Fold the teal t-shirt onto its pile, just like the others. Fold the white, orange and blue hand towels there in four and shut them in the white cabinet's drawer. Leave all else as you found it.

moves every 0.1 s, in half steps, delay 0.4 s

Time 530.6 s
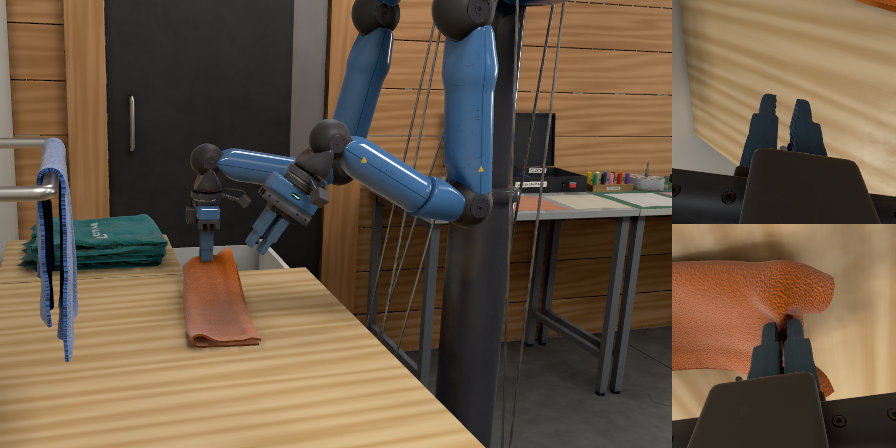C513 R427625682499600500471500596007e502571710 L466590580446582483579557524014e565572619

R504446515499498507500
R504446515500498506500
R504448515499498504500
R503450514497498506500
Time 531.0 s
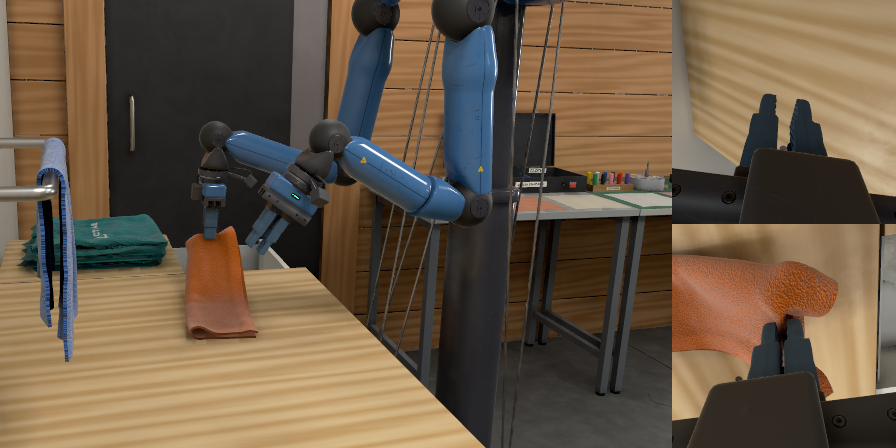C513 R428612686493600498469500595007e506572712 L466590580446582483579557524014e565572619

R504460513499498504500
R503472508500500503500
R501486504500500503500
hold
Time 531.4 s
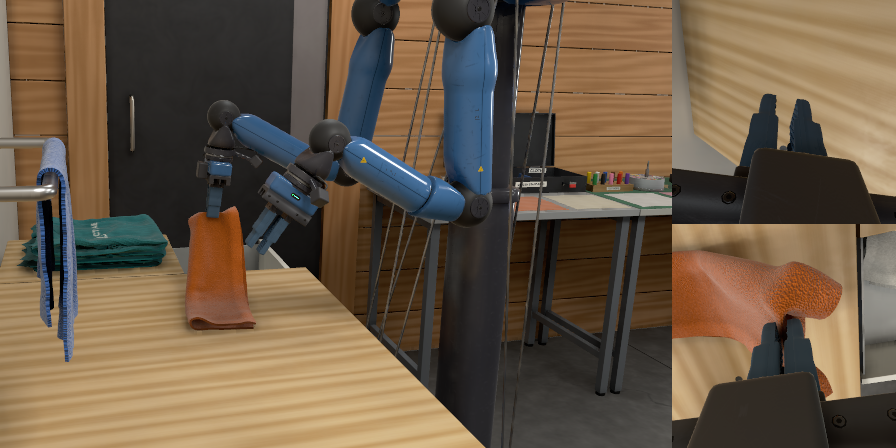C513 R429599690488599496468500595007e507572713 L466590580446582483579557524014e565572619

R500500500
hold
hold
hold
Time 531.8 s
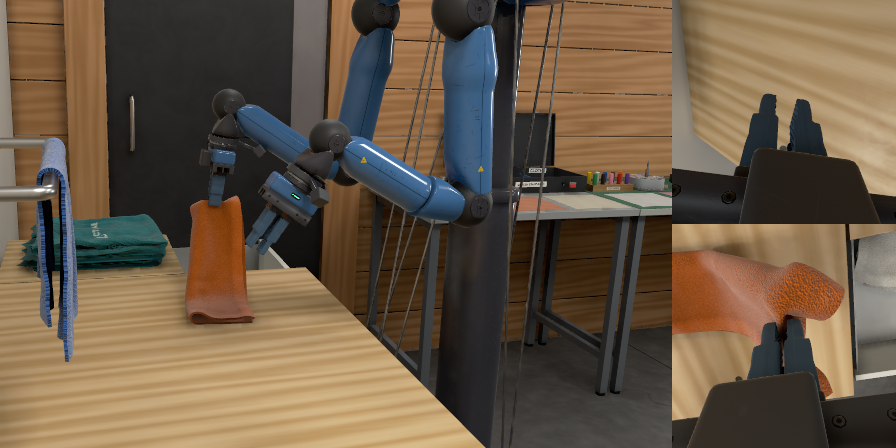C513 R429595691486599496467499595007e507572713 L466590580446582483579557524014e565572619

B499499500
B497494500
B494488500
B491481500
L500496508500500500500 B488475500
B485470500
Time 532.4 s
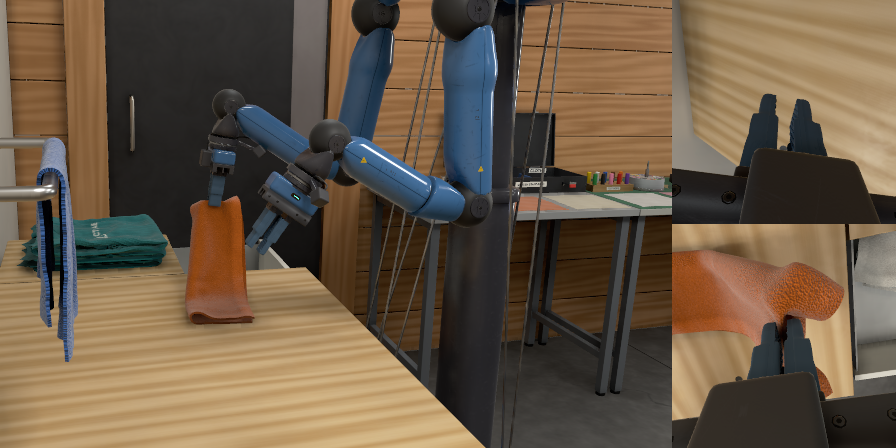C513 R430595691486599496467499595007e507572713 L466590580446582483579557524014e565572619

B482466500
B481463500
B480460500
B479458500
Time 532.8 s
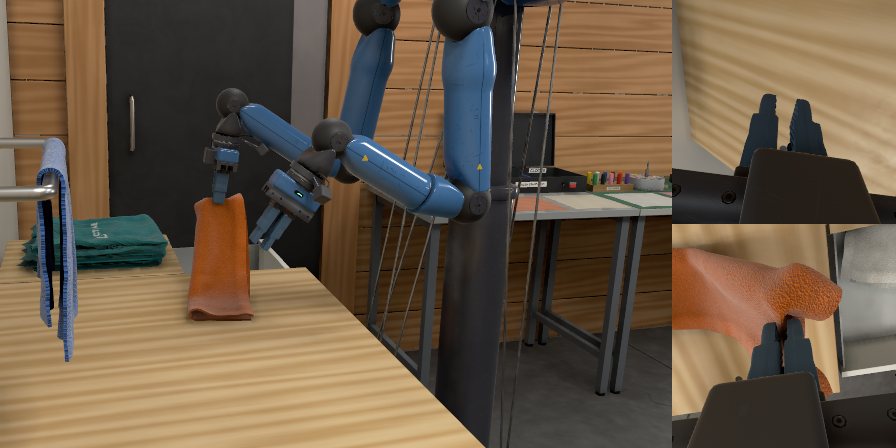C513 R431595703486599496467499595007e508572725 L467590593446583484579556525014e567572631

B478457500
B477456500
B478457500
B479459500
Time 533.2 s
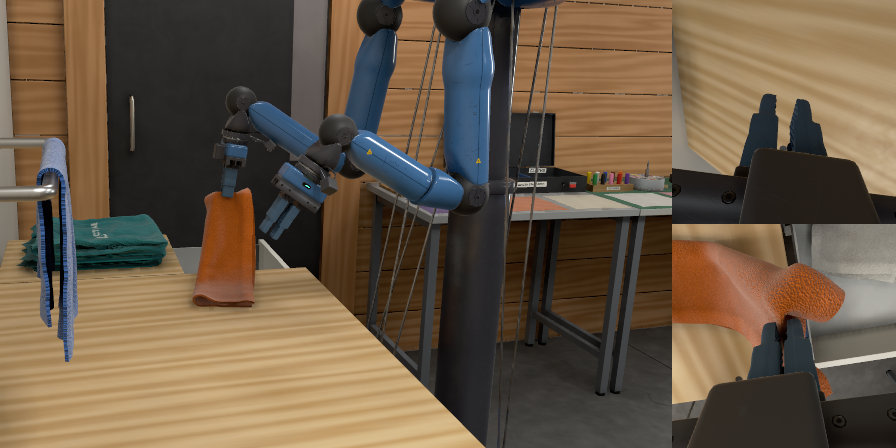C513 R433595720486599496467499595007e510572740 L469590610446583484579556525014e569572646

L501500499 B480461500
B482464500
B484469500
B487474500
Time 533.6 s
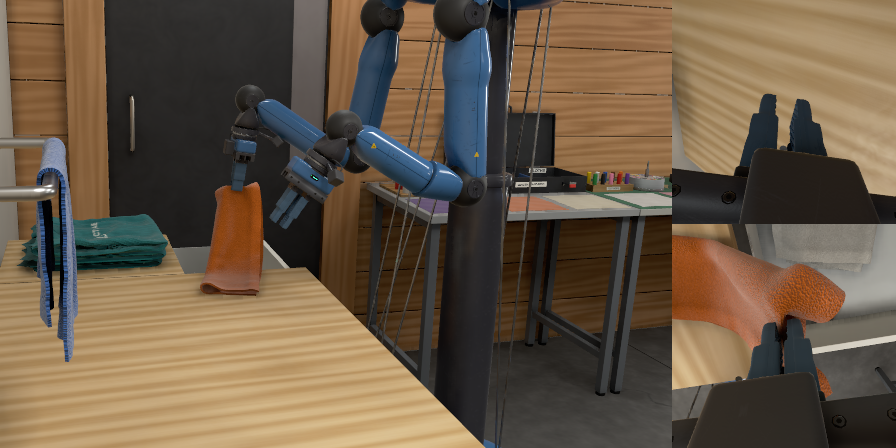C513 R437595745486599496467500595007e514572766 L473590635446582483579557525014e572572672

B489479500
B492485500
B495491500
hold
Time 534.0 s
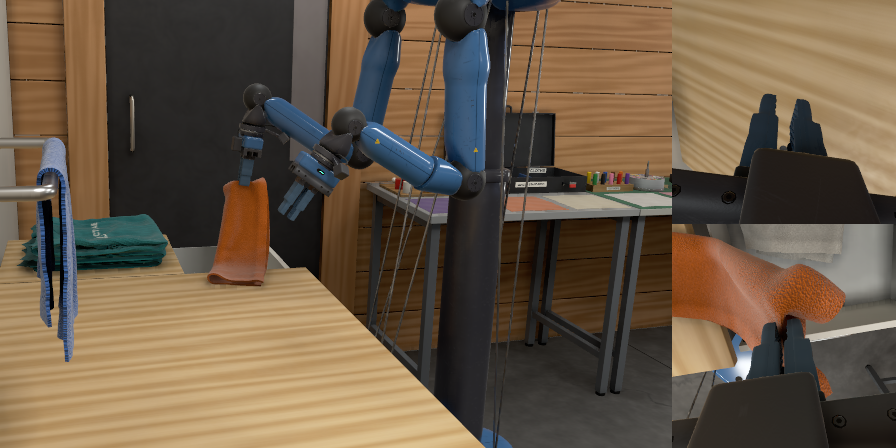C513 R439595761486599495467500595007e516572782 L475590651446582483579557525014e575572688

hold
hold
hold
hold
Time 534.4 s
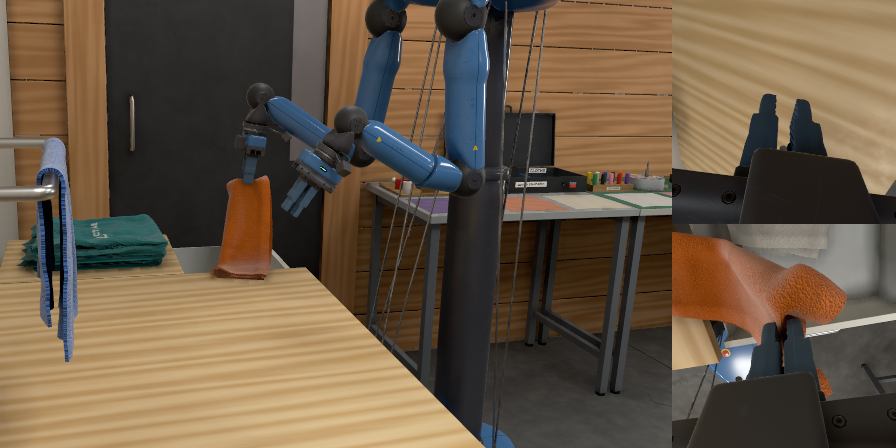C513 R440595766486599495467500595007e517572788 L476589656446582483579557525014e575572694

hold
hold
hold
hold
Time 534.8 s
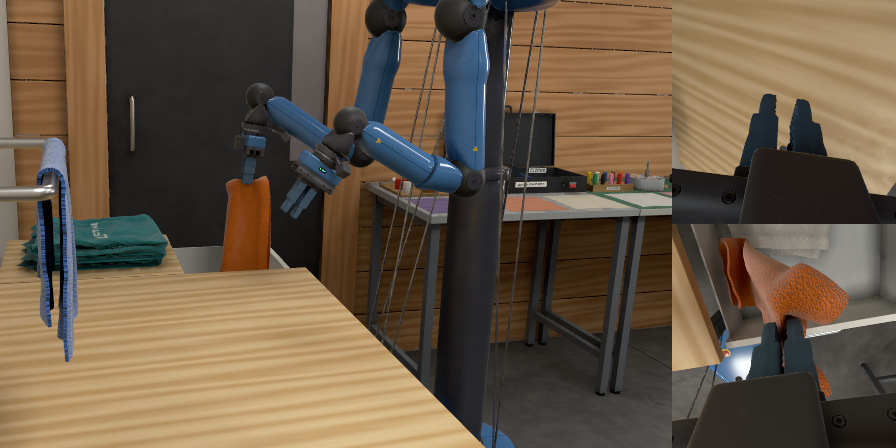C513 R439595765486599496467499595007e517572787 L476590655446583484579556525014e575572693

hold
hold
hold
hold
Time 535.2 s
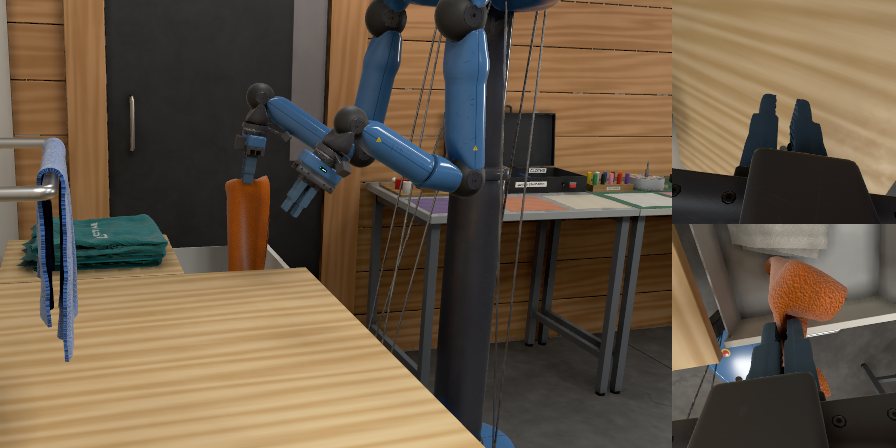C513 R439595766486599496467499595007e517572787 L476590655446583483579556525014e575572693

hold
hold
R499500510
R497502520
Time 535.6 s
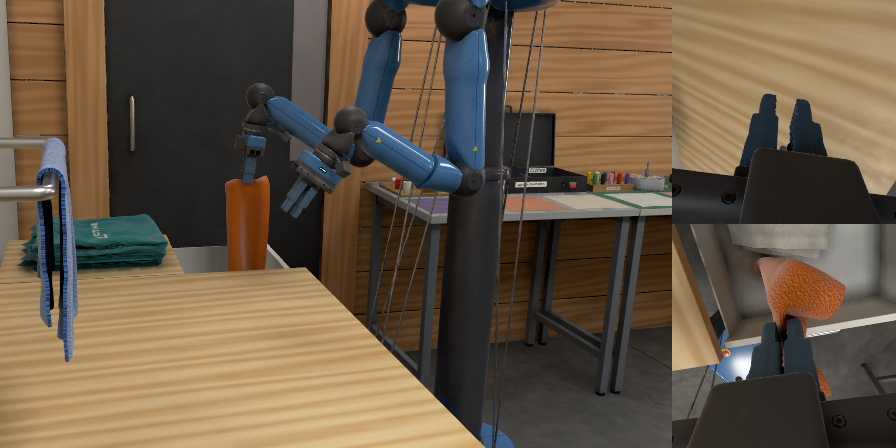C513 R439595766486599496467499595007e517572787 L476590655446583483579556525014e575572693

R495504531500500497500
R494508538
R492516543500498497500
R492526543
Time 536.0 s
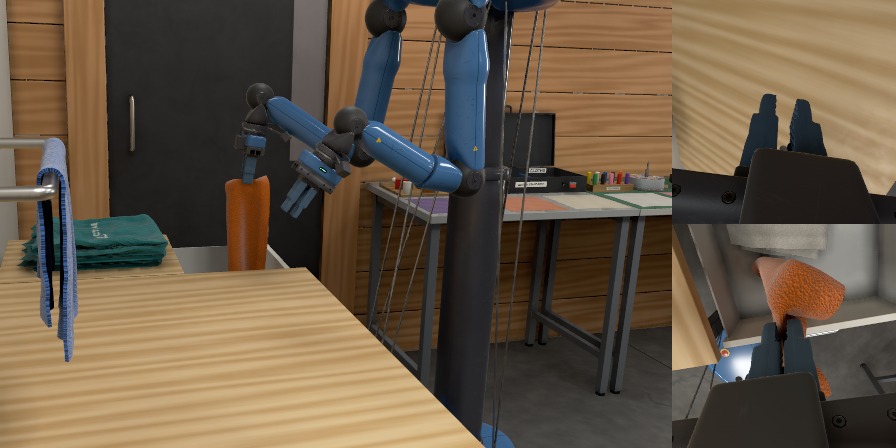C513 R439595768486599496467499595007e517572788 L476590655446583484579556525014e575572693

R491534541503500497500
R492542537503500494500
R491544533501500496500
R489544534501500496500
